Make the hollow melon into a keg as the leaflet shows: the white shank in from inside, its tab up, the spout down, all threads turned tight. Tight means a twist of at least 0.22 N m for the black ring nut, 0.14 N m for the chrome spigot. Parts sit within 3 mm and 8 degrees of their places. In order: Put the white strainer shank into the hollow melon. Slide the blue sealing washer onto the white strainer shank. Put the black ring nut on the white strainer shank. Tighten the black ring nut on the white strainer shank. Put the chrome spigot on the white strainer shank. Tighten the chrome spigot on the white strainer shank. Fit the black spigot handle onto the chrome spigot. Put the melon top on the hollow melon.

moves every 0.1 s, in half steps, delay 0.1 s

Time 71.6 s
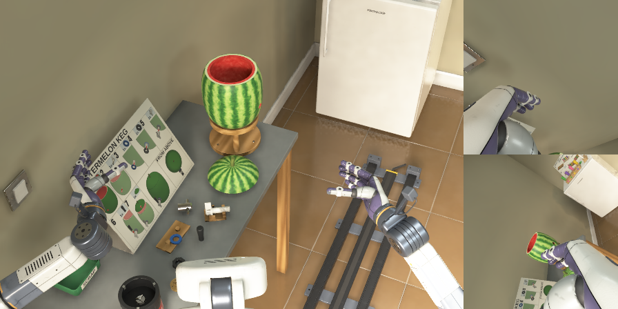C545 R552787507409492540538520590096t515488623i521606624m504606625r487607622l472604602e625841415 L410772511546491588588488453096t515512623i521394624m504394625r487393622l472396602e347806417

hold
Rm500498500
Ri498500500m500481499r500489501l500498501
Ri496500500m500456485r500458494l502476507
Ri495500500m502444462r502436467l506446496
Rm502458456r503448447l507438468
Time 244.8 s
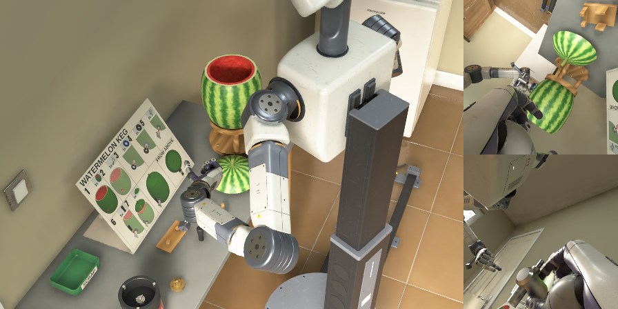C545 R520854653434519428493402481013t516527624i516565625m507545563r490543556l478542551e611823668 L459835567456500590421453461032t515486624i515421625m506456574r490459565l478461560e510792457

R492502503503502498500
R492502503
R491500504
R490500503
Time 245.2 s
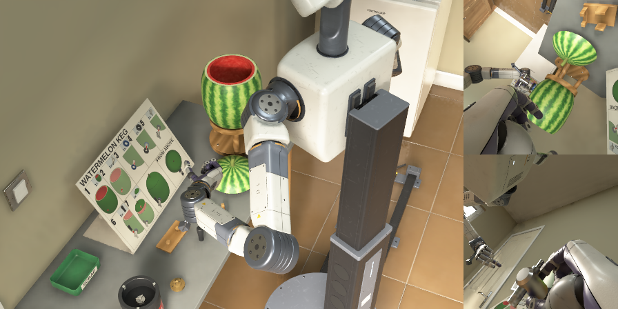C545 R519854653433521429492402479013t516527624i516565625m507545563r490543556l478542551e610823668 L459835567456500590421453461032t515486624i515421625m506456574r490459565l478461560e510792457

R491500502
R492500503
hold
R500500500
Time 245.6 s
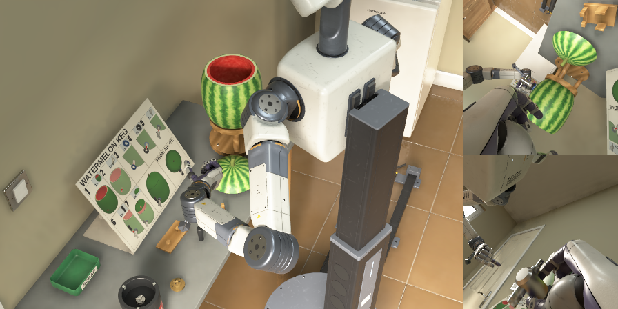C545 R517854654433521428492402479013t516527624i516565625m507545563r490543556l478542551e609824668 L459835567456500590421453461032t515486624i515421625m506456574r490459565l478461560e510792457

hold
hold
hold
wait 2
R500502500486500505500
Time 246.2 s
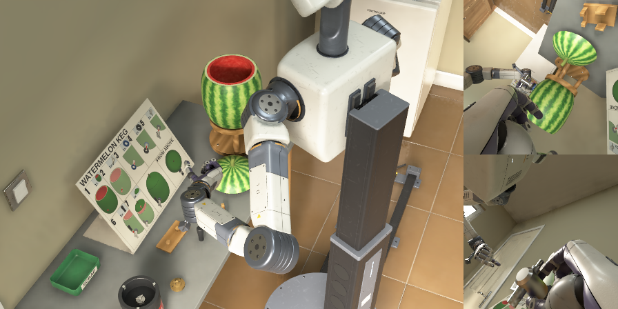C545 R518854654433521429492402479013t516527624i516565625m507545563r490543556l478542551e609824668 L459835567456500590421453461032t515486624i515421625m506456574r490459565l478461560e510792457

R500506500473500510500
R498506501465500514500
R500506500467500512500
R500504500479500508500
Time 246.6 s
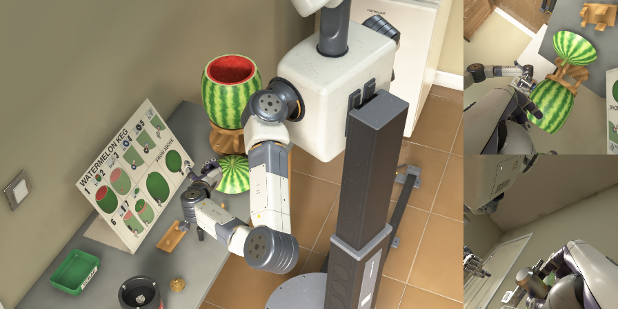C545 R518855654432501426500400499013t516527624i516565625m507545563r490543556l478542551e602830663 L459835567456500590421453461032t515486624i515421625m506456574r490459565l478461560e510792457

hold
hold
Rt500513497i501488497
Rt500505499i500496499
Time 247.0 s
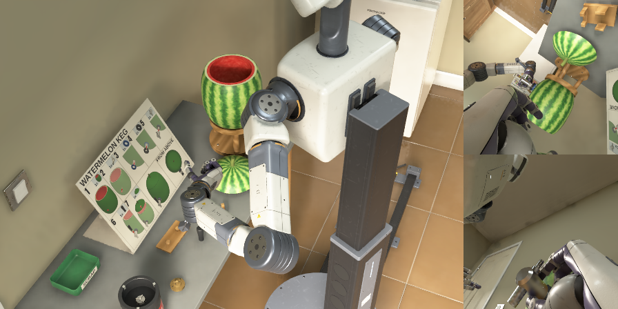C545 R518855654432495427502400505014t515526624i515565625m507545563r490543556l478542551e600831662 L459835567456500590421453461032t515486624i515421625m506456574r490459565l478461560e510792457

Rt500499500i500501500
Rt500497500i500503500
Rt500495500i500505500
Rt500487500i500514500m500499505r500498503l500499503
Rt500490500i500512500m500499506r500497504
Ri500508500m499500507r500499505l501498506
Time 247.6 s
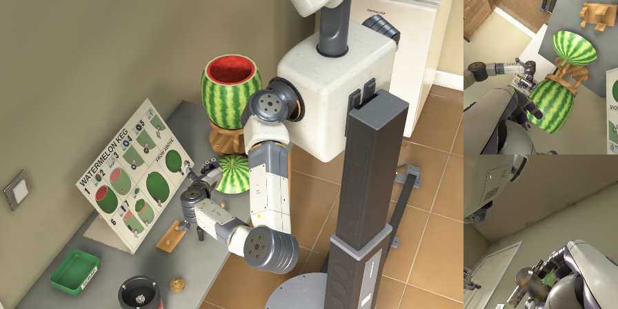C545 R518855654432495427502400505027t515517624i515575626m507544565r490542558l478541552e600831662 L459835567456500590421453461032t515486624i515421625m506456574r490459565l478461560e510792457

Rt500499500m499500506r500499503l500499503
Rm500500505r500500502
Rr500500502l500500502
Rm500500502r500500502
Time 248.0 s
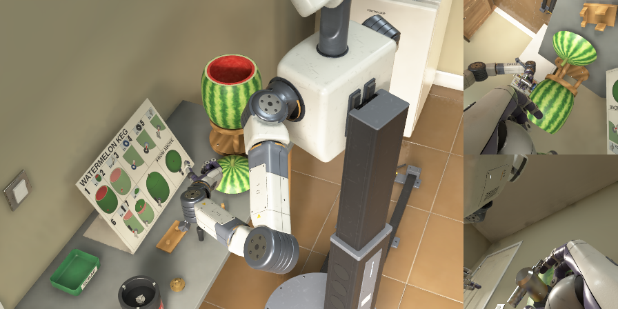C545 R518855654432495427502400505033t515514624i515580625m506544573r490541562l478540556e600831662 L459835567456500590421453461032t515486624i515421625m506456574r490459565l478461560e510792457

R502500503
R515502516r500500502l500500502
R532498529r500500502
R550478527
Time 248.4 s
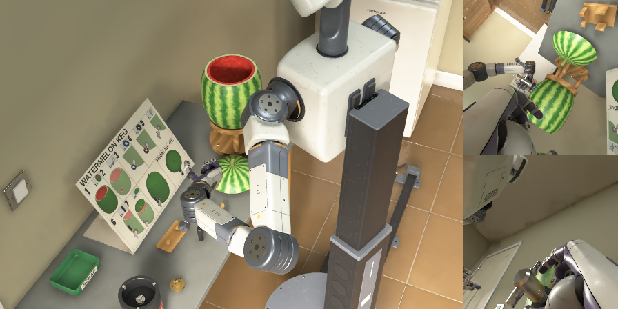C545 R521855657432495427502400505033t515514624i515580625m506544574r490541565l478539559e601830663 L458835567456500590421453461032t515486624i515421625m506456574r490459565l478461560e510792457

R565456514500502500500r500500502l501500501
R572432493
R574414475
R572406466501502502500
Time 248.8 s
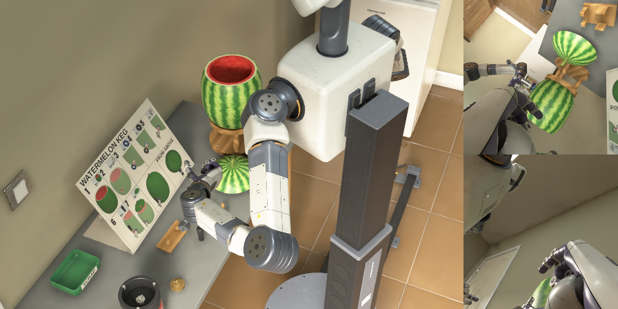C545 R535841657431496427502400504033t515514624i515580625m506544574r490541566l479539560e622820665 L459835567456500590421453461032t515486624i515421625m506456574r490459565l478461560e510792457

R563410460
R529436458498500501500
R492470463497498500500
R472502476497496500500
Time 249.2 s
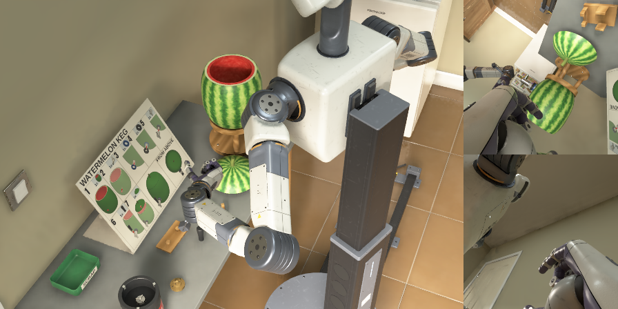C545 R542828648431496428502400504033t515514624i515580625m506544574r490541566l479539560e635809666 L459835567456500590421453461032t515486624i515421625m506456574r490459565l478461560e510792457

R469518488
R479516498
hold
hold
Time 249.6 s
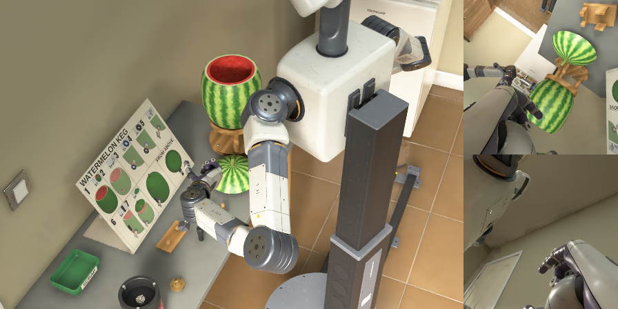C545 R538830647432495427502400505033t515514624i515580625m506544574r490541566l479539560e632814665 L458835567456500590421453461032t515486624i515421625m506456574r490459565l478461560e510792457

hold
B500501499
B498507494
B493518483
